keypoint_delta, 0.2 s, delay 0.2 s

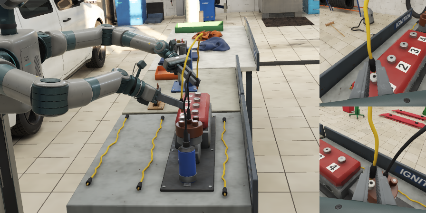R 39 536 1721, 81 48 33, 37 0 -93, 14. L 127 564 2137, 55 48 -69, -78 0 -62, 14. Base. Camera 766, -2 30 95, 100 6 0

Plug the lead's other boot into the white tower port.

R500500500506501487495501513 L500499500512501508490501491 B500500500
